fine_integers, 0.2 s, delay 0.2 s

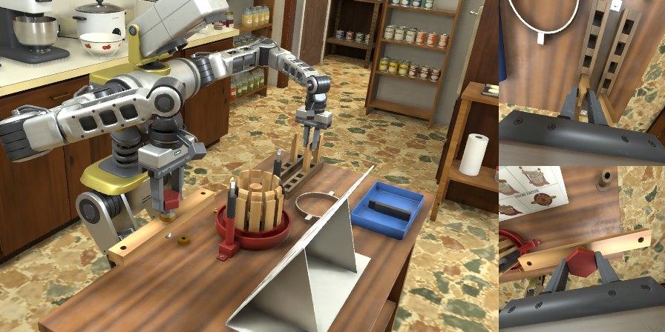R 386 -393 278, 0 0 -100, -3 -100 0, 48. L 401 375 130, 0 0 -100, -100 3 0, 20. Base. Camera 891 -1066 764, -40 81 -44, 88 47 7
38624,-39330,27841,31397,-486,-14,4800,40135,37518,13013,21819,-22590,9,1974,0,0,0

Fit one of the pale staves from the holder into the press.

38604,-39302,28002,31395,-483,-24,3793,40090,37608,13413,21827,-22586,33,0,3,5,3
